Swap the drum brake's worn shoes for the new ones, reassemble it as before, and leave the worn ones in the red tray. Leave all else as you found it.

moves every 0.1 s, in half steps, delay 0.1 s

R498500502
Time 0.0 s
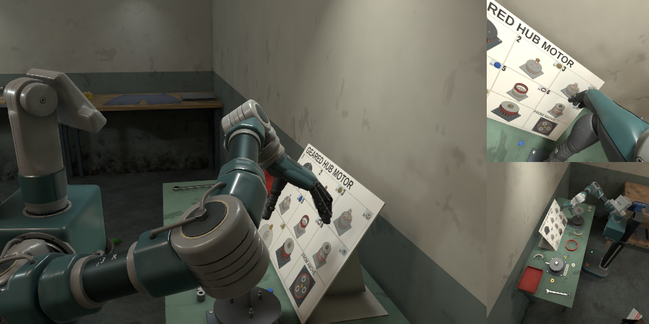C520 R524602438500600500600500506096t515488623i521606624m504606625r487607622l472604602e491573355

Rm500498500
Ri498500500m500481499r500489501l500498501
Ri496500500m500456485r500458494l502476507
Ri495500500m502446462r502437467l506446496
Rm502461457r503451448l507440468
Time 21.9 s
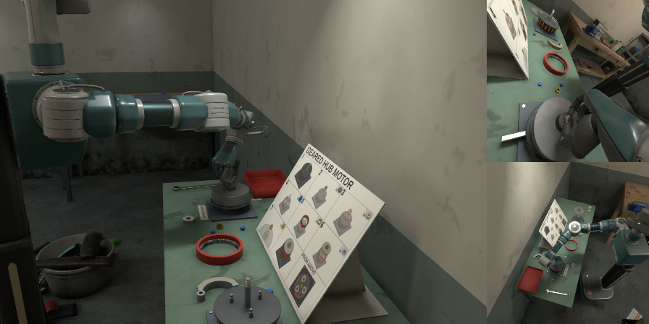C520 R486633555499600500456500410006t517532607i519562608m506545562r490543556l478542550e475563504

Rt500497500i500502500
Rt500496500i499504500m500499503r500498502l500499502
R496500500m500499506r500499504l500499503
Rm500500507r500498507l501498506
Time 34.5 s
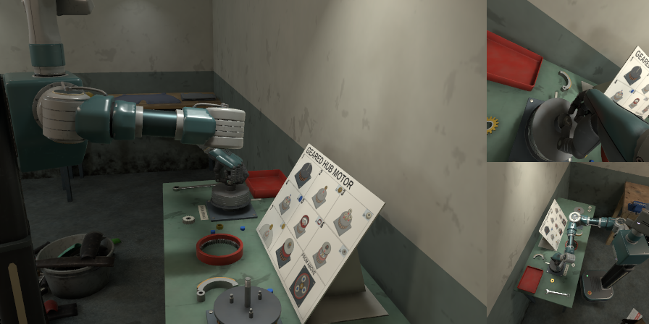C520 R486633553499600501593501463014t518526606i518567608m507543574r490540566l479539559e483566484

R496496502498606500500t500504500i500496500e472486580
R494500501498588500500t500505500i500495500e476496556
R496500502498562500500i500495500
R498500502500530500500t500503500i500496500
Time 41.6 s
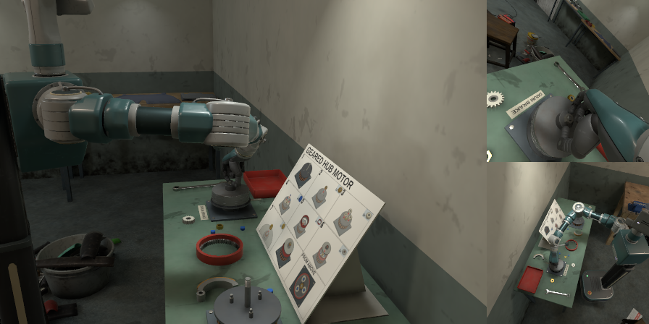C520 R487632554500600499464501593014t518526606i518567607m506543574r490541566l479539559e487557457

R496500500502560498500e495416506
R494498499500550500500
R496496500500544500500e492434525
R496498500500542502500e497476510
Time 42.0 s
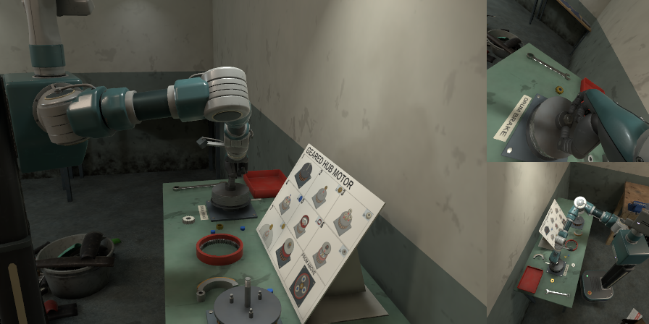C520 R487632554501600500502500600014t518526606i518567607m506543574r490541566l479539559e486541460

R496500498500540502500e503514490
R496502498500542500500e506544477
R496500500500558498500e508564479
R498498500500576498500
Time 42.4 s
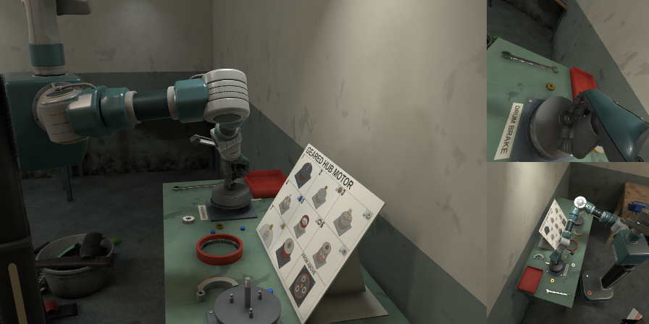C520 R486632553499600499536501593014t518526606i518567607m506543574r490541566l479539559e487548456

R500498502500590498500
R498500502500600500500e501534552
R498498502500610500500e496524578
R496498502500614498500
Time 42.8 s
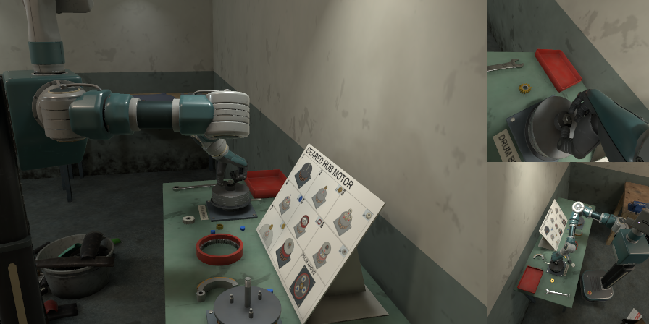C520 R487632553499600500589501545014t518526606i518567607m506543574r490541566l479539559e487556466

R494500501498614498500e484528599
R494500499498614500500
R494500501498614500500e473530592
R492502501498614502500e472510584
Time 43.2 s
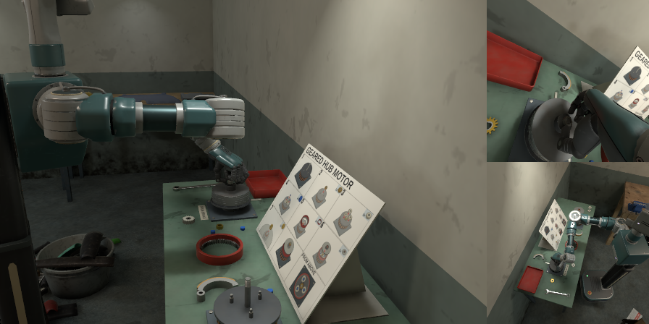C520 R486632553500600501593500462014t518526606i518567607m506543574r490541566l479539559e483563485

R492500501498608500500t500504500i500497500e471504576
R496498502498590500500t500505500i500496500e474502558
R496500502498564500500i500496500e480492542
R496502500500532500500i500495500e490486525
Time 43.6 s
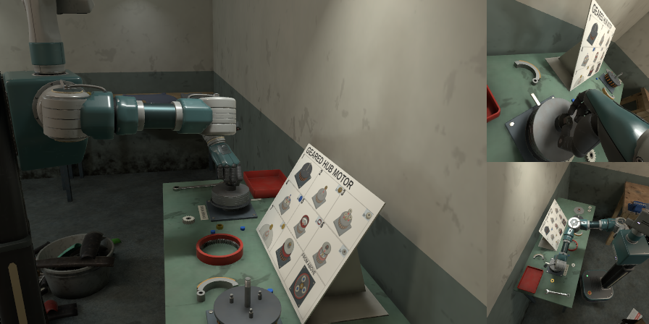C520 R486632554500600500549500413009t517530606i518564607m506543574r490541566l479539559e478562497

R498500500500510500500t500497500i500498500
Rt500499499i500499499m500500499r500500499
R498500500500492500500t500503498i500497498m500500497r500500497l500500497
R498500500500466500500t501508497i501493497l501500497
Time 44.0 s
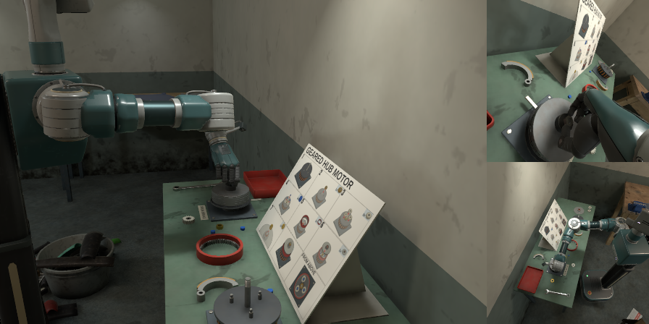C520 R486633554500600500547500412008t517530606i518562607m506543573r490541565l478539559e478561498

R498498500500438500500m500500497r500500497e512470479
R498498498500414500500t501507498i501494498m500500497r500500497l501501498
R500498498500400500500m500500497l501500498
R500498498500394500500t500507498i501494498m500500497r500500497l500500498e524466434
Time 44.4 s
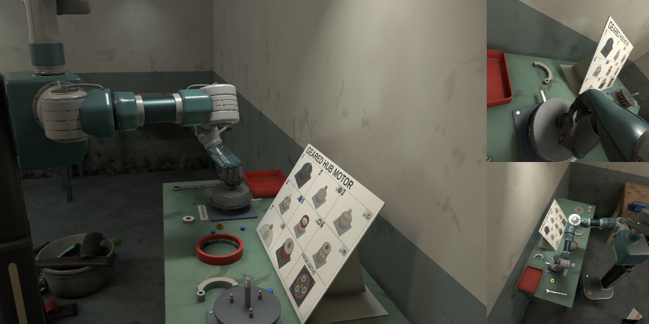C520 R486633554500600500589500453004t519532606i518559607m506543569r490541561l479540555e482554490

R500498498500392500500m500500497l500500498e523462424
R500500498500390500500m500500497r500501497l500500498
R500500500500390500500e516474413
R500500500500392500500i501493497m500501498r500501498l500501498
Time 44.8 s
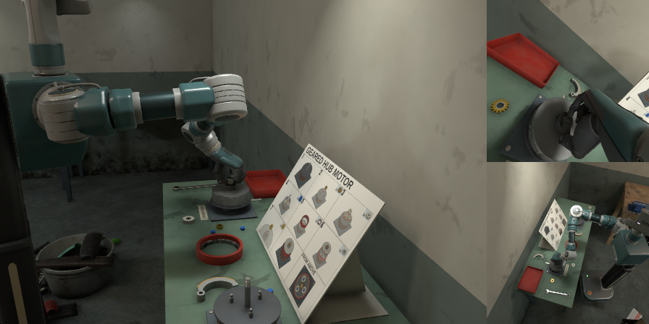C520 R486633554500600499594500533004t519533606i518560607m506543565r490541558l479540553e486547474

R500500500500392502500e506476422
R498500500502392502500t499506497m500501498r499501498
R496500500502402502500e495460469
R498500500502434500500
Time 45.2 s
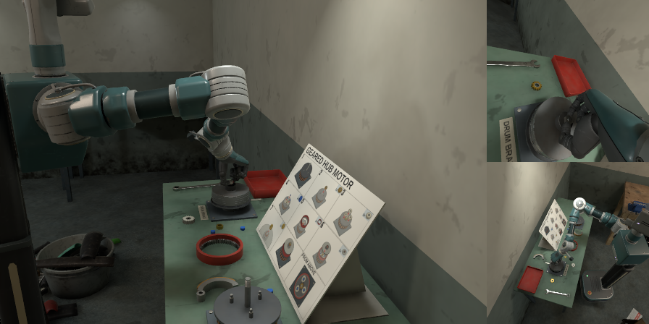C520 R487633554500600499544501590004t518534605i518561607m506544563r490542556l478541551e486540462

R498500500502462500500
R498500500502474500500
R498502500500478502500
R496502498500478502500t500505498m500501500r500501500l500501499
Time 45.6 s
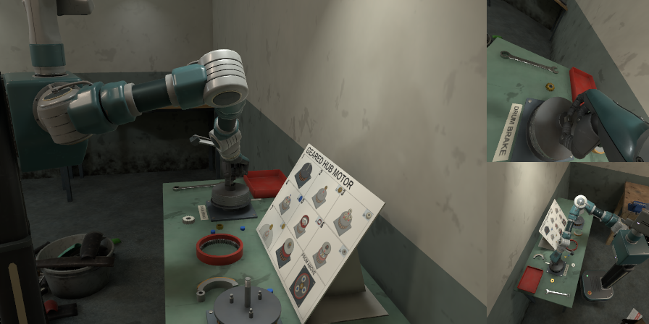C520 R487632554500600500521500598004t518534605i518561607m506544563r490542556l478541551e484534464

R498500500500478500500e487466533
R500500500500478500500
R498500500500478500500e510526485
R498502500500476500500
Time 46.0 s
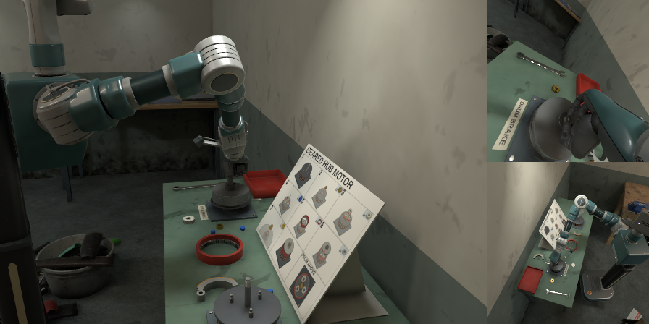C520 R487632554500600500503500600004t517533606i518560607m506545563r490543556l478542551e483531467

R498502502500464500500e526606436
R498502500500452500500e521626448
R498502500498444500500
R498502500498436502500
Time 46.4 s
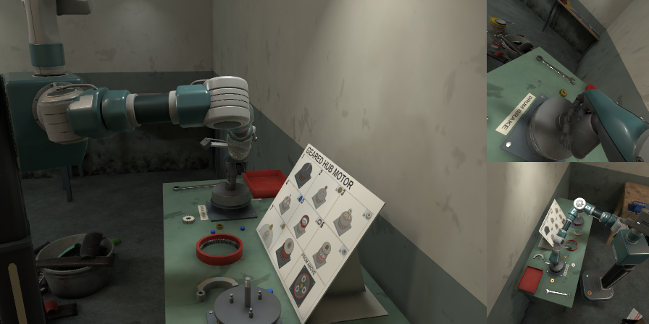C520 R487632555501600500470501595004t517533606i518560607m506545563r490543556l478542550e487552457

R498502500500422502500
R498502500500408502500e496552558
R496502500500398502500
R494502501498392502500e484526603
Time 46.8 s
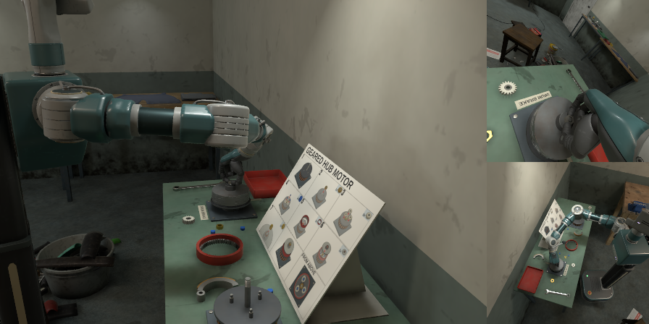C520 R486632555501600500418500557004t517533606i518560607m506545563r490543556l478542550e487563468

R494500501498390502500
R494500499498390502500e469508614
R492500499498390500500
R492500499498390500500e460496599
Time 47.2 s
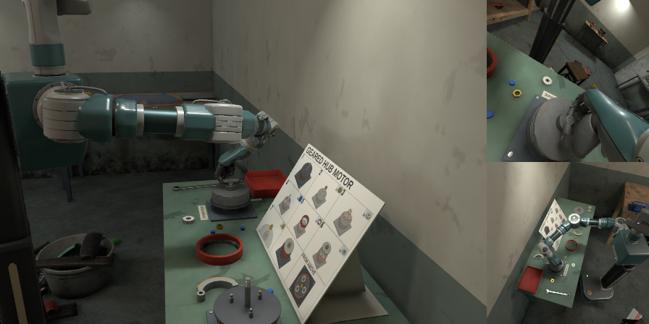C520 R486632555500600501402501478004t517533606i518560607m506545563r490543556l478542550e481565490

R492500499498392500500e462490583
R492498499496398500500e466490561
R494498499496436500500e478494540
R494500499498476500500
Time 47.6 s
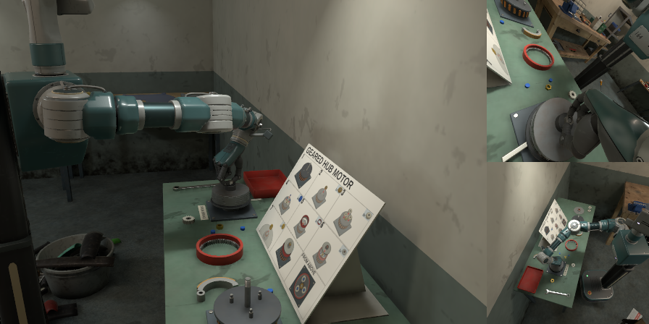C520 R485632555500600500437500422005t517533606i518560607m506545563r490543556l478542550e476562502

hold
hold
R494492499
R494486499t500505497i501494497
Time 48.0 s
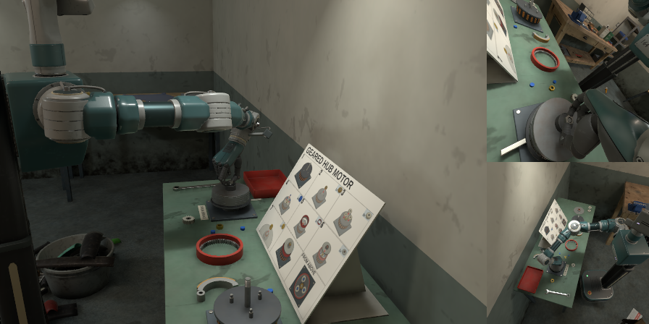C520 R485632555500600500439500421005t517533606i518559607m506545563r490543556l478542550e476562502

R494484499
R496484500i501495497
Rt500504498
hold
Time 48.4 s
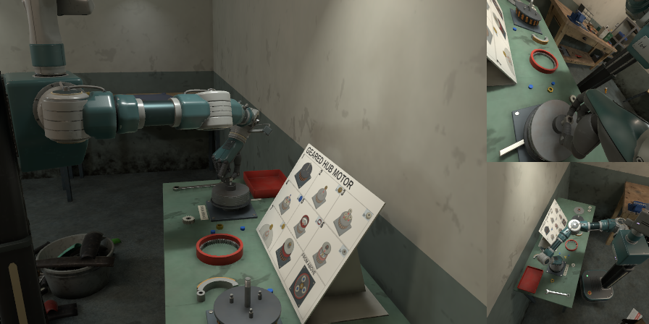C520 R485629554500600500439500421005t517533606i518560607m506545563r490543556l478542550e476561502

hold
R496480502500502500500
R492462495500506500500
R482470474500524498500
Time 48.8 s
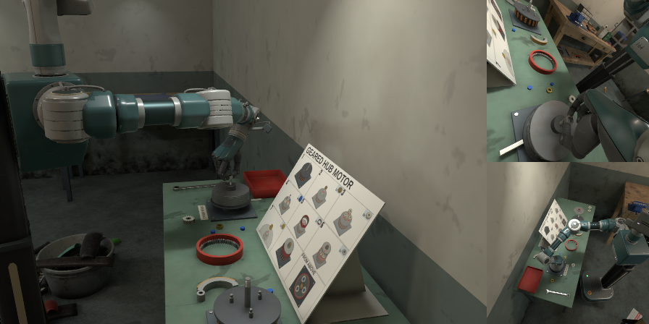C520 R485625554500600500437500422005t517533606i518560607m506545563r490543556l478542550e477559501

R470494453500544498500
R460518436500560500500e540506401
R453538427500568502500e536514383
R449546423500572502500i501495498e529520372
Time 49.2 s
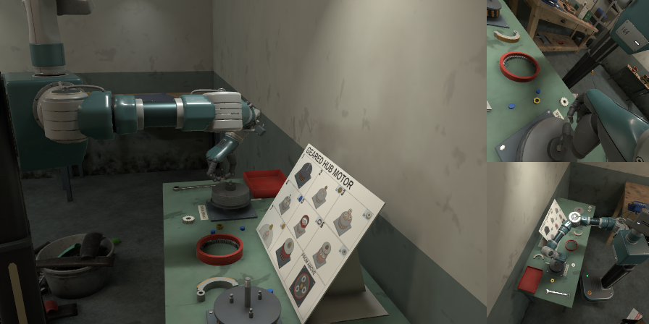C520 R477628542501600500412501453005t517533606i518560607m506545563r490543556l478542550e485559480

R449546423500574500500e519524369
R449546425500574500500e507522364
R449546425502574502500e497516369
R449546425502572502500e485514366
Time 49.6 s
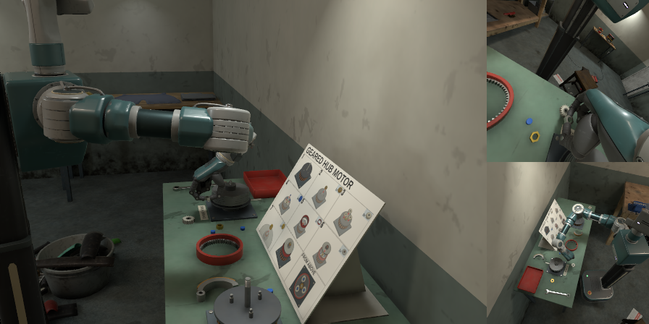C520 R467638525500600500400501506005t517533606i518560607m506545563r490543556l478542550e487563452

R453546429500568500500e476514375
R461550444500554500500e476514411
R473552465500536502500
R487550485500516502500
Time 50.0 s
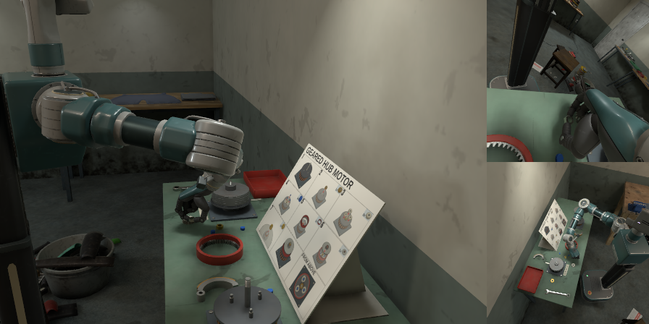C520 R459649513500600500411500545005t517533606i518560607m506545563r490543556l478542550e482566432

R494542495500504500500
R498532500
R498522500t500503499i501496498
R498510500t500501499i500498499
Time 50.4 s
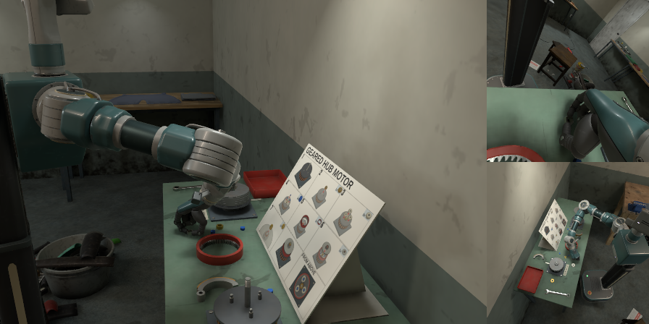C520 R459656512500600500412500547005t517533606i519560607m506545563r490543556l478542550e482570433

Rt500499500i500501501
Rt500498500i500502501
Rt500497500i500502501
R496506500i499503501
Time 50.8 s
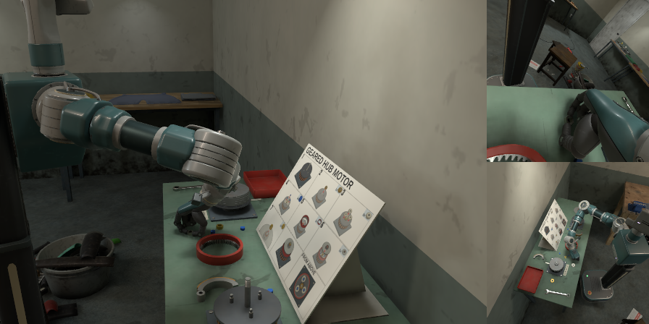C520 R459656512500600500412500547007t517531606i519561606m506545563r490543556l478542550e482570433

Rt500494501i499508501m500499502r500499501l500499501
Rt499494501i498510502m500499505r500500503l501497503
Rt500493502i498510502m500500506r500499504l500499504
Ri498507502m500500506r500497504l500499503
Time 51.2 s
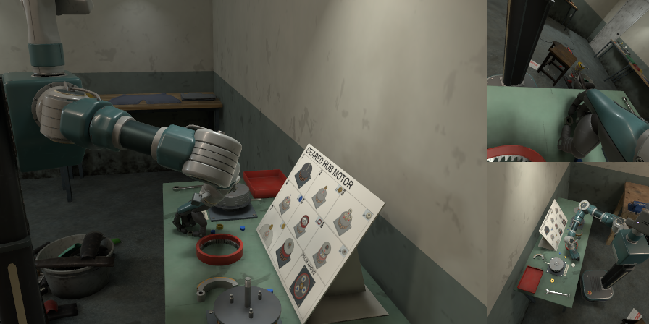C520 R458656512500600500412500547014t517526605i517567606m506544567r490542559l478540553e482570433

Rt500496502i498506503m500500506r500497504l501499505
Rt500498501i499501501m500499505r500499506l501499505
Rt500502500i500498500m500499502r500501503l501500503
Rt501505499i501495499m500500497r500501498l500501498
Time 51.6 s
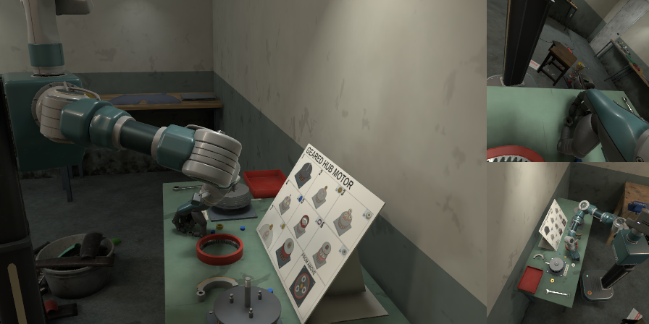C520 R458656513500600500412500547016t517525606i517569606m506544573r490540565l479539559e482570433

Rm500500497r500500497l501500497
R498502500r500500498l501500498
R498488502t500500501i500500501r500500501l501500500
R501472506t500496502i499504502m500500502r500500502l500500502
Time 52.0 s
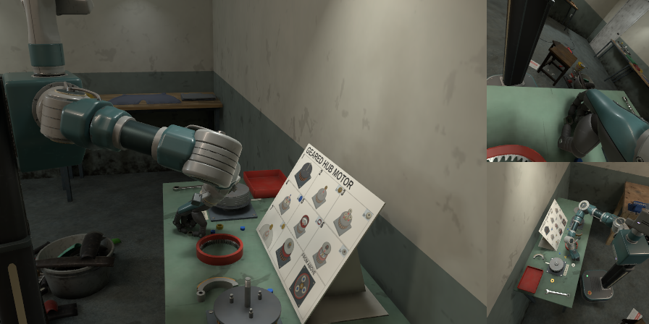C520 R459656513500600500412500547009t518530605i518565606m506544570r490540562l479539556e482570433

R508454519t499493502i499507502m500500504r500501503l500500503e506476505
R515446530t499496501i499504501r500500502l500500502e509474515
R515454530t499495500i499505500r500500502l500500502e507480513
R510470521e505486511
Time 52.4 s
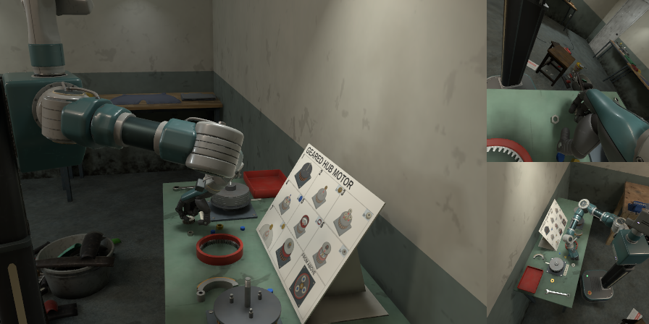C520 R462646517500600500412500547019t517523607i517571607m506543574r490540565l479539559e483565435

R503484510i500502500e502494502
hold
hold
hold
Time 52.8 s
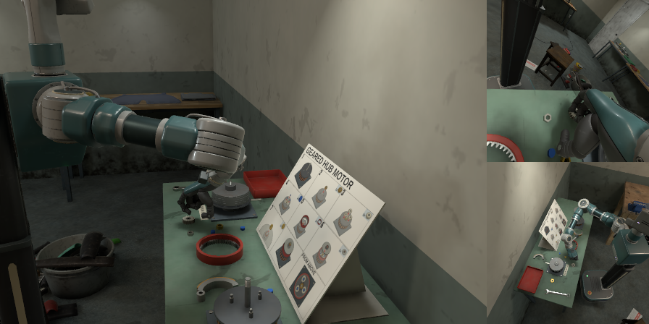C520 R462644519500600500411500547022t516521606i517573607m506544574r490540566l479539560e484564436

R498500502
Rt501498504i500504506m500500504
Rt501490513i501514515m499504522
Rt501479517i502525516m499525542
Rt501472511i506525509m500549542
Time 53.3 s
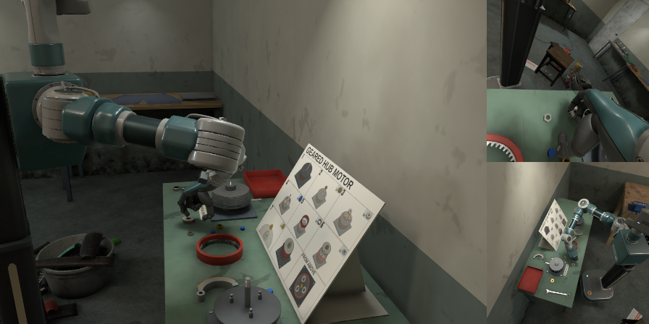C520 R463644519500600500411500546044t518510620i517590623m505549600r490540566l479539560e484565436

Rt500478503i506513502m501556525
Rt498489499i505506499m501535507
Rt497496499m501517500
hold
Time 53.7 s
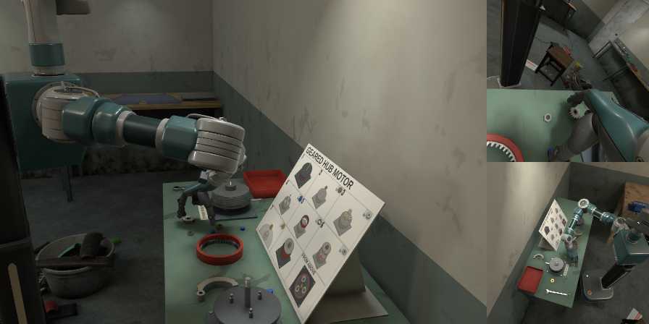C520 R463644519500600500411500547096t516489623i524605624m506603625r490540566l479539560e484565436

Ri500501500
hold
hold
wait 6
R498480500
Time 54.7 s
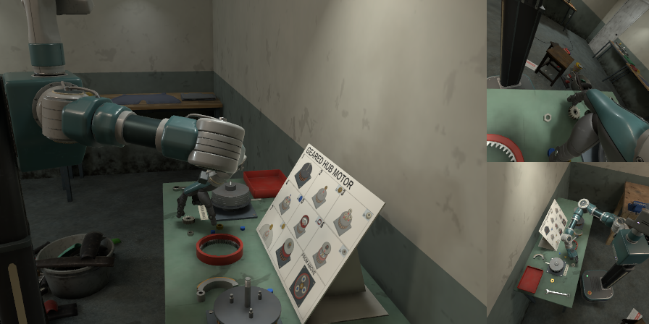C520 R463644519500600500411500547096t515488623i524605624m506606625r490540566l479539560e484565436

R498458502500502500500t500501500i500499500m500499500
R501444506500508500500
R505442513500516500500t500503501i500498500m500497500e498472484
R510450521500530498500e497472488
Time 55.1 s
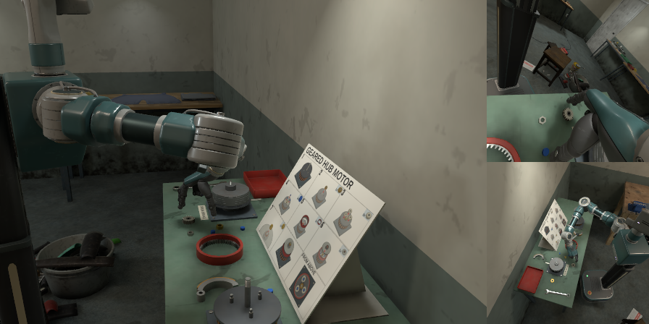C520 R464633520500600500415500552096t515490623i524600626m506604625r490540566l479539560e483560433

R513462527500538500500t500504501i500501499m500497500e497478488
R517476532500542500500t500506502i500504499m500498501e499484494
R517486532500544500500t500510502i500502499m500496501r500500498l500500498e498488498
R517488532500544500500t500503500i500501499m500495500r500499500l500500499e500488502
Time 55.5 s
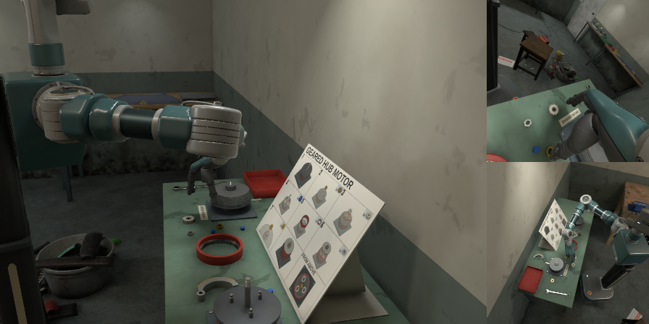C520 R468627526500600500435500576089t515496625i523600626m506601626r490540566l479539559e483556432

R517488532502544498500t500501499i500498499r500500501l500500501e500486502
R517488532502544498500t500500499i500497500m500496500r500500501l500500501e500482502
R515488532500542500500t500503500i500496500m500495500e503478512
R515488532500542500500t500504500i500495500m500495500e503476512
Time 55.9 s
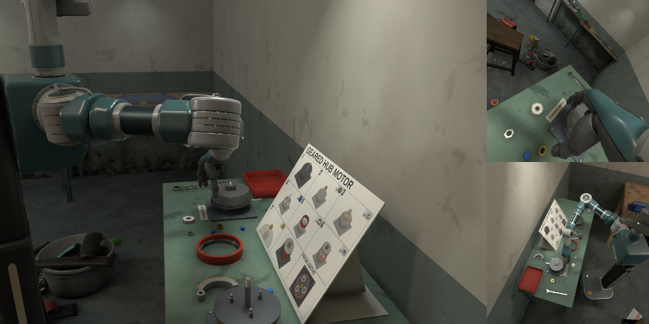C520 R472625533500600500462500593081t515499625i523596626m506595625r490540566l478539560e483552434

R517488532500544500500t500504500m500495500e504472518
R515490532500544500500t500504500i500496500m500496500
R515488532500544500500t500504500i500496500m500495500
R515488532500544500500t500504500i500496500m500496500
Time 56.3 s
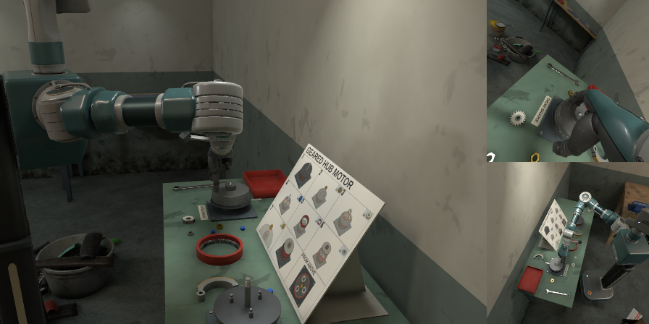C520 R476623540500600500494500600071t515504625i523591626m506589625r490540566l478539560e484546439

R517486532500546498500t500504500i501496500m500495500
R517488532500546498500t500504500i501496500m500496500
R517488532502544500500t500504500i500496500m500495500e505504529
R517488530500544500500t500504500i500496500m500496500e505502533
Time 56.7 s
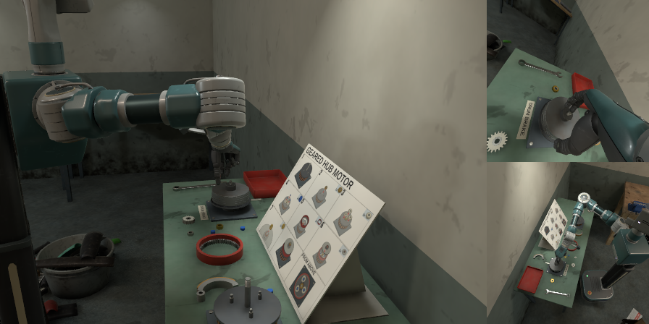C520 R481620546500600500527500596060t515509625i524585626m506583625r490540566l478539560e486546445

R517488530500544500500t500504500i500495500m500495500e504500539
R515494532500544500500t500504500i500495500
R515502530500542498500t500504500i500495500m500497500
R510518521500528498500t500504500
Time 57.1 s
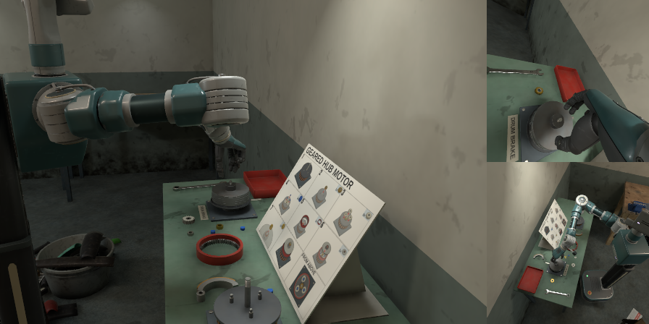C520 R485619553500600500556500583050t515514625i524579626m506578625r490540566l478539560e487547454

R503532510500514500500t500503500m500497500r500500499
R500524502t500501500i500499500m500499500r499500500
R496508500m500501500r500500501
Rm500501500r500500501
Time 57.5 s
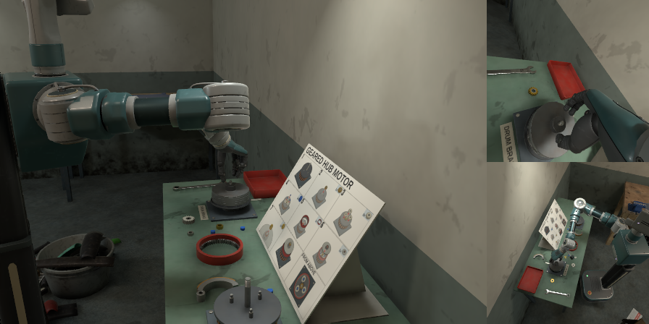C520 R486624554500600500562500579046t515516625i524578626m506577625r490540566l478539560e487550456

hold
R498502502
R498512502
R498524500
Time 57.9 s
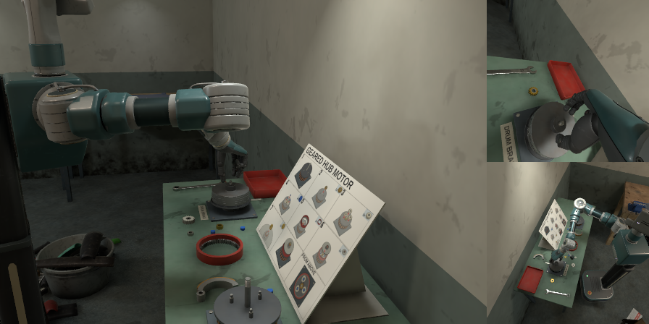C520 R486625554500600500561500579046t515516625i524578626m506577625r490540566l478539560e487551457

R498528500
R498526500
R498524502e501512506
R498522500e500506504
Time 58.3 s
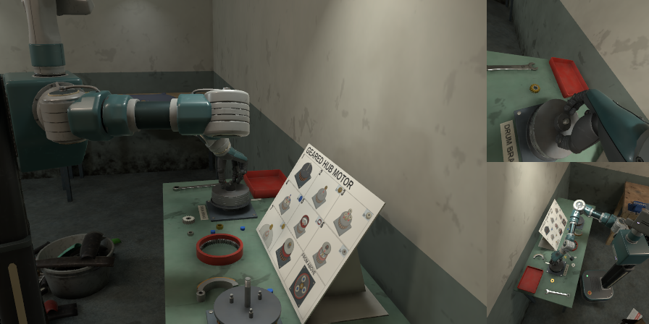C520 R486631554500600500561500579046t515516625i524578626m506577625r490540567l478539560e487554457

R496512500e500504504
R496504500
hold
Rt500503500i500497500m500497500
Rt500509500i500491500m500492500
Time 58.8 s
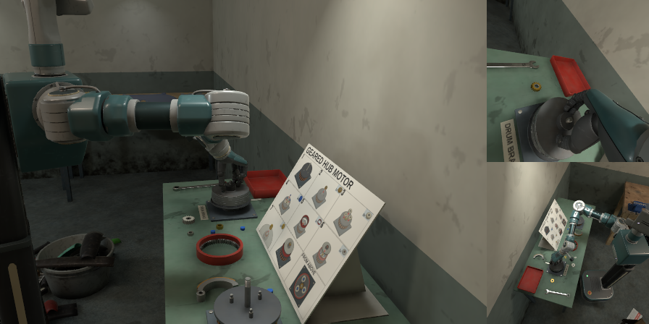C520 R486632554500600500561500579045t515516625i524577626m506576625r490540567l478539560e487554458

Rt500512500i500488500m500488500
Rt500503500i500498500m500499500
Rt501514496i499494498m500494497r500500498l501500499
Rt503528490i498487495m500488494r500500497l501500497
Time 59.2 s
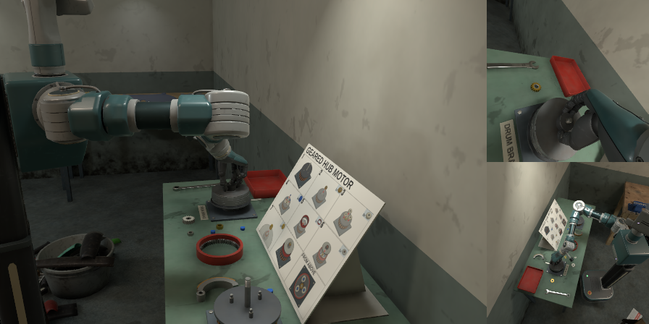C520 R486632554500600500561500579031t515525624i524570625m506570625r490540566l479539559e487554458

Rt505537484i497481493m499482492r500500497
Rt504534485r500500497l501500497
Rt504536484i497479493m499480492r500500497
Rr500500497l500500498
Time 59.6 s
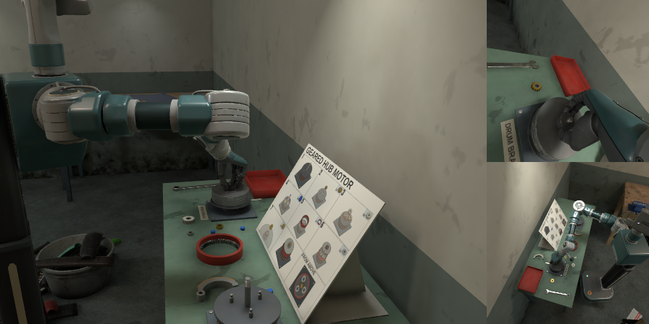C520 R486632554500600500561500579027t515528623i523569625m505569624r490540562l479539556e487554458

Rr500500497l500500498
R498496500
R498480502i498479494m501481493r500501497l500501498
R498462502
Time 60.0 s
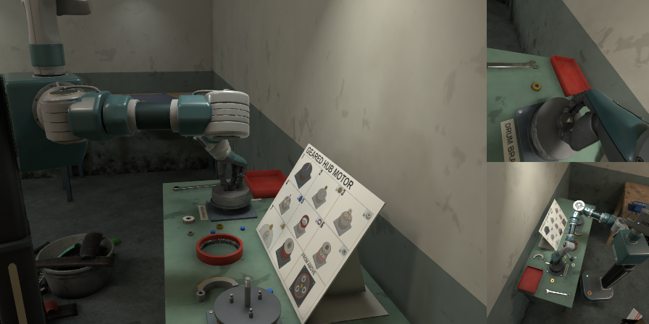C520 R486632554500600500561501579026t515527623i523569625m504569625r490540559l479540553e487554458

R498440502
R496430502t503534485i497480493r500501499l500501499
R496424502t503532487i497482494m501483493
R496426502t502530488m501484493r499501499l500501499e495458493
